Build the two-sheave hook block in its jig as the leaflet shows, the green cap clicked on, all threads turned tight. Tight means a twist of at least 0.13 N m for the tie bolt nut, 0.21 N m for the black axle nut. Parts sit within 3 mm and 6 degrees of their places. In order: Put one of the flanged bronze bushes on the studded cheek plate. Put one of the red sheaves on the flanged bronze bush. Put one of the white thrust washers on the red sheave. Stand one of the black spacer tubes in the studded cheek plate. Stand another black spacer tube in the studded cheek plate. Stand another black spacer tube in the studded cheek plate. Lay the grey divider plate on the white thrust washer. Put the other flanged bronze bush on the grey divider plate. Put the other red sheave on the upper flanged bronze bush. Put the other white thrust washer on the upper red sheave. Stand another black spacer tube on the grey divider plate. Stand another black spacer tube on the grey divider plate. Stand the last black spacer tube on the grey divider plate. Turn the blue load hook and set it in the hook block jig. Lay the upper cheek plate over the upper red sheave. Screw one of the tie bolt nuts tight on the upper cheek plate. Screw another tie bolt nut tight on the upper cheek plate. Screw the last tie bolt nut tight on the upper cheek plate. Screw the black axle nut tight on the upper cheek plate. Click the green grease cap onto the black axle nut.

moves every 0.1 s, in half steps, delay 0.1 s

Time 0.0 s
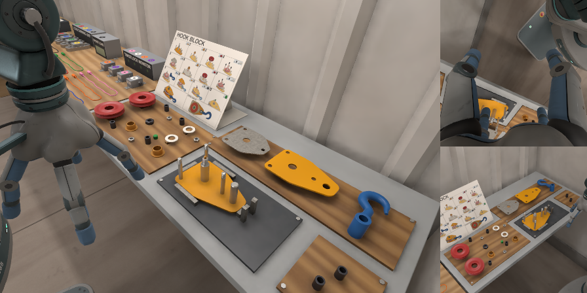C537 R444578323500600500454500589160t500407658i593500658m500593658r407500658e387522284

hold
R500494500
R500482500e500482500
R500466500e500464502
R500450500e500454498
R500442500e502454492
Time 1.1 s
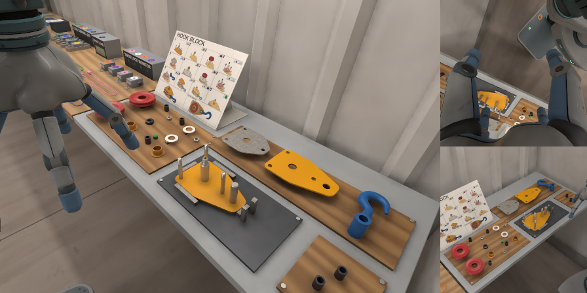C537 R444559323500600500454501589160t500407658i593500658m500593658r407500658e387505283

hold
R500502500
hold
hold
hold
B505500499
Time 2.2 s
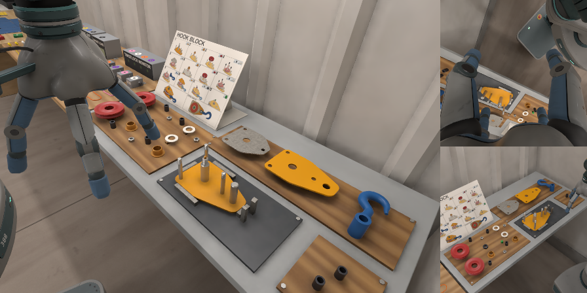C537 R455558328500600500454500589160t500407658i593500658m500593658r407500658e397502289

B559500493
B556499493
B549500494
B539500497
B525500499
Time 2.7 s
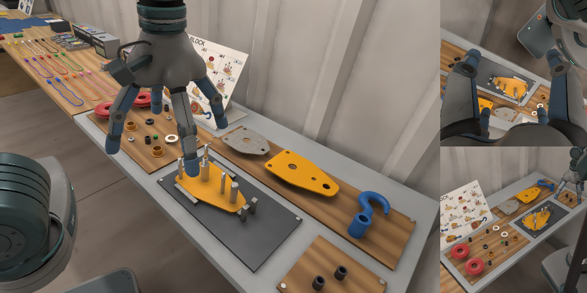C537 R483558339500600500457500590160t500407658i593500658m500593658r407500658e424502302

B511500499
hold
hold
hold
hold
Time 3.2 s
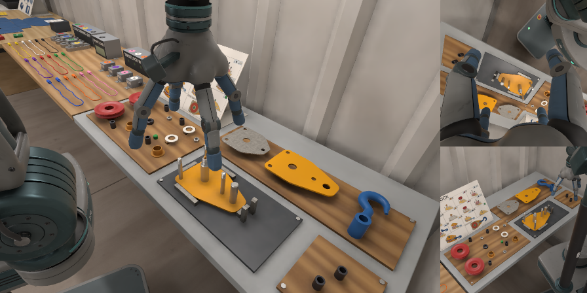C537 R488558341500600500457500590160t500407658i593500658m500593658r407500658e430502304

R502492506t500511500i490500500m500490500r510500500e504498484
R492490520t500512500i488500500m500488500r512500500e504496474
R471510548500502500500t500511500i489500500m500489500r511500500
R461534577500504500500t500510499i490500499m500490499r510500499
R459554595500506500500t500511500i489500500m500490500r511500500
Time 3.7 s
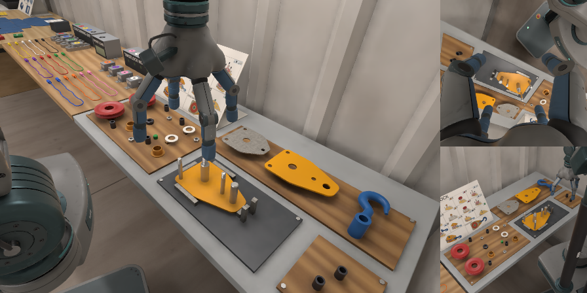C537 R486558346500600500457500591145t500418658i582500658m500582658r418500658e431501302

R457564597500508500500t500511500i489500500m500489500r511500500
R453570595502508500500t500512500i489500500m500489500r511500500
R455572597502508500500t500511500i489500500m500489500r511500500
R455574597502508500500t500511500i489500500m500489500r511500500
R455574595502508500500t500512500i489500500m500489500r511500500
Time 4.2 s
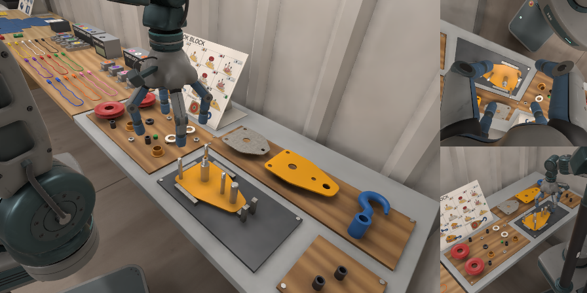C537 R474575371500600499464501593112t500436658i567500658m500567658r433500658e438501310

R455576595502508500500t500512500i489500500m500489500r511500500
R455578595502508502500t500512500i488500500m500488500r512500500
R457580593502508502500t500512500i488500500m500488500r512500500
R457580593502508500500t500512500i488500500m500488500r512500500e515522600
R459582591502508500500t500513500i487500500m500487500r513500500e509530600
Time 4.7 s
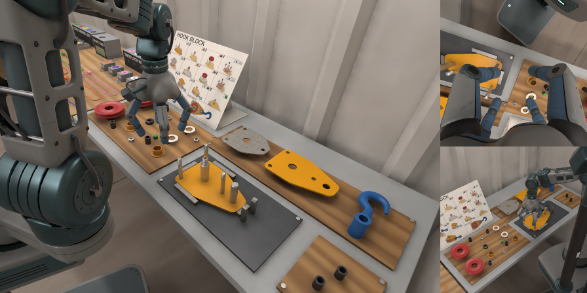C537 R463595396500600499471501596077t500454658i550500658m500550658r450500658e446503332

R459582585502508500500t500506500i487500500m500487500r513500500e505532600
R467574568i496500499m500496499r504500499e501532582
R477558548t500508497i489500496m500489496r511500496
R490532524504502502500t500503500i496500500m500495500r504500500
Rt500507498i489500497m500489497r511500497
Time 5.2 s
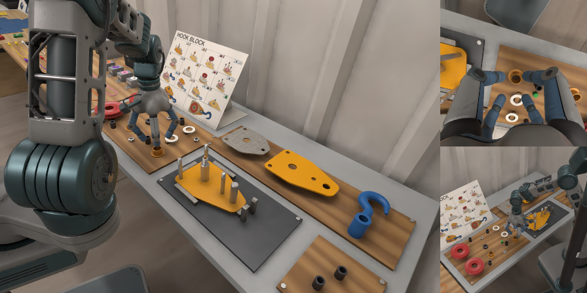C537 R453615415501600499475501597051t500466657i536500657m500536657r464500657e447511355

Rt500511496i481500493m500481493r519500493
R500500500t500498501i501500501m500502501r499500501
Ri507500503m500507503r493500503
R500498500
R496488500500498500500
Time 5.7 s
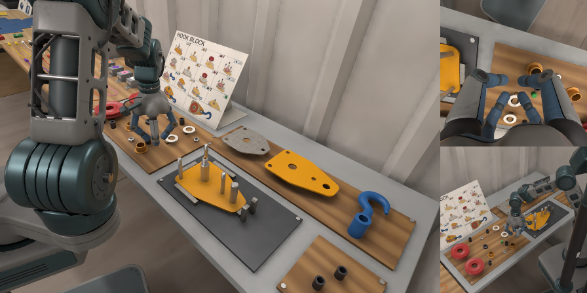C537 R453616417500600500476500597038t500471657i527500656m500527656r473500656e447511356

R486482504500496500500
R458486511500490500500
R436496517500484500500
R438510517500482500500
R454518513500486500500
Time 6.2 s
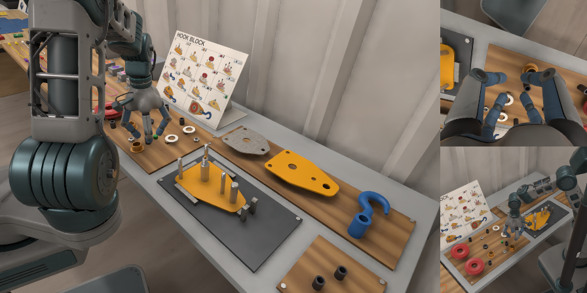C537 R445614418500600500469500595045t500468658i532500657m500532657r468500657e444511357

R476514506
hold
hold
R500500500
R498498500500502500500
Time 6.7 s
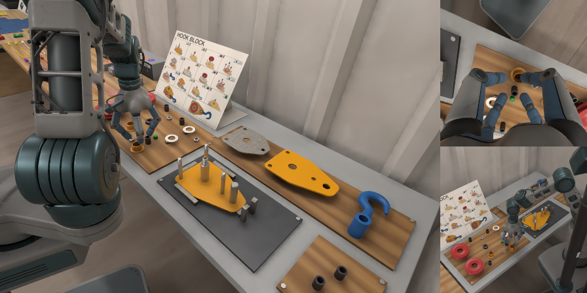C537 R439616420500600500463500593045t500468658i532500657m500532657r468500657e442511360

R496488502500510500500
R492480502500518500500
R484494504500532500500
R480514506500540500500
R486516504500528500500
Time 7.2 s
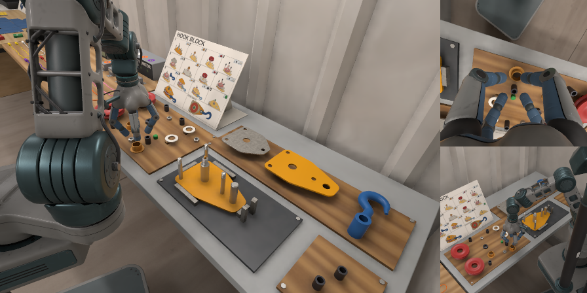C537 R437614421500600500477500597045t500468658i532500657m500532657r468500657e442511359

hold
hold
hold
R500510500
R502522500
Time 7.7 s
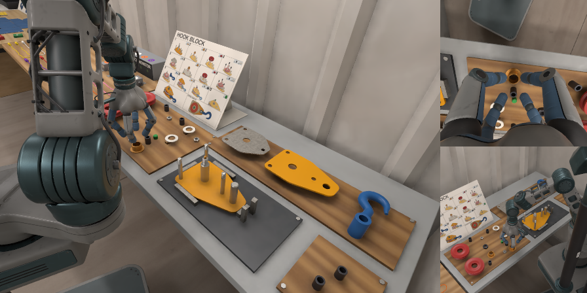C537 R435616421500600500489500599045t500468658i532500657m500532657r468500657e441511361

R502534500
R500540500
R500540500
R500534500
R500524500
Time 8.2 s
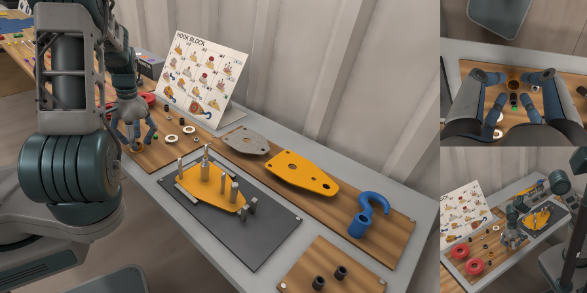C537 R436625421500600500489500599045t500468658i532500657m500532657r468500657e441514365

R500516500
hold
R500502500
hold
hold
Rt500506500i496500500m500496500r504500500
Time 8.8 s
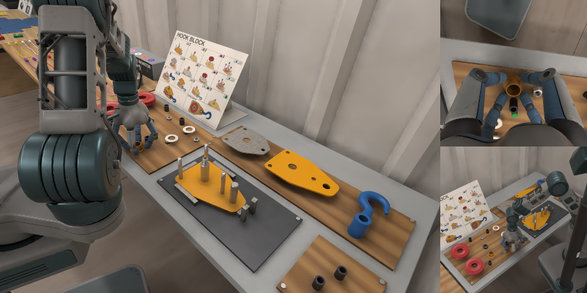C537 R436628421500600500489500599045t500468658i532500657m500532657r468500657e441516367

hold
Rt500506500i496500500m500495500r504500500
Rt500506500i496500500m500495500r504500500
Rt500506500i496500500m500496500r504500500
Rt500506499i496500500m500495500r504500500
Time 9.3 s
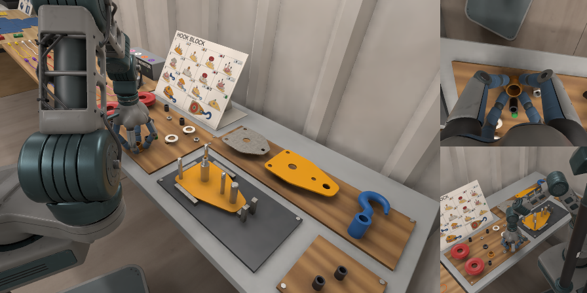C537 R436628421500600500489500599031t500476658i527500657m500526657r473500657e441516367

Rt500501499i496500500m500501500r504500500
Ri495500500m500500499r504500500
Rt500502499i499500500m500497499r501500500
Rt500507498i494500497m500490497r506500497
Rt500510496i488500494m500485494r512500494
Rt500511495i485500493m500483493r515500493
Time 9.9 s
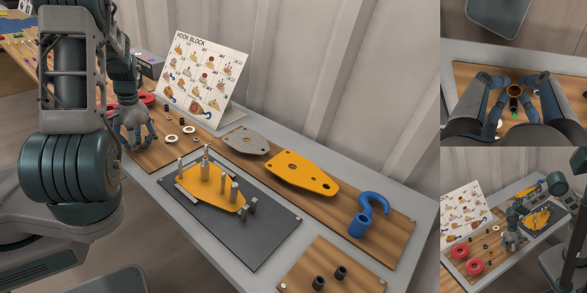C537 R436628421500600500489500599028t500479657i524500657m500525658r476500657e441516367

R500482500
R502452498
R514424490500498502500
R538404477498492502500
R565404459498490500500
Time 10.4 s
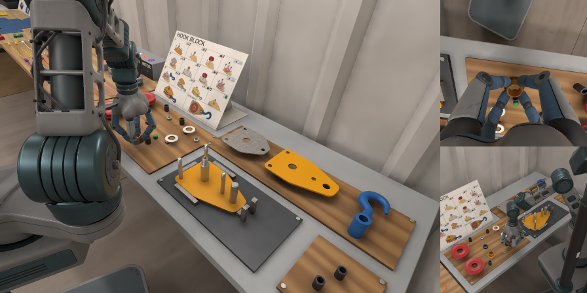C537 R438617420499600500487500599027t500479657i523500657m500525657r477500657e442512362

R585418445500488500500
R599440435500486500500
R607456431500486500500
R611470431498486498500
R613482430498486498500
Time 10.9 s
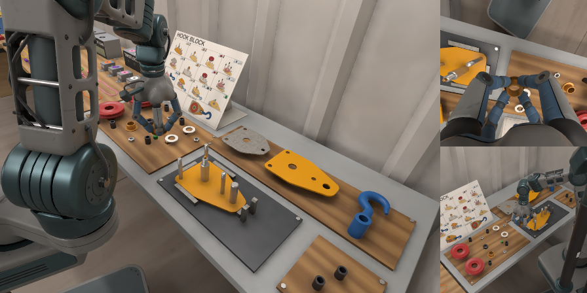C537 R462599404499600501475499597027t500479657i523500657m500525657r477500657e447505341

R613492428500486500500
R613502428500486500500e522512468
R599512437500488498500e522510482
R575522451e520508490
R544522473498498498500e514508498
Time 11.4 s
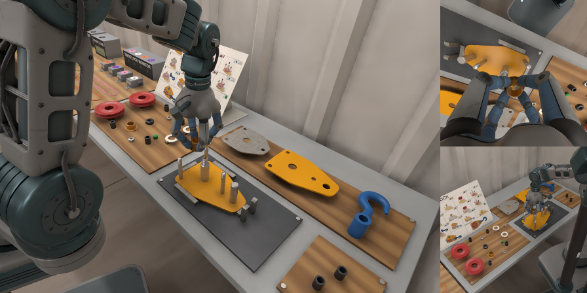C537 R490599386499600501464499593027t500479657i523500657m500525657r477500657e452506332

R518512488
hold
hold
hold
R498502498
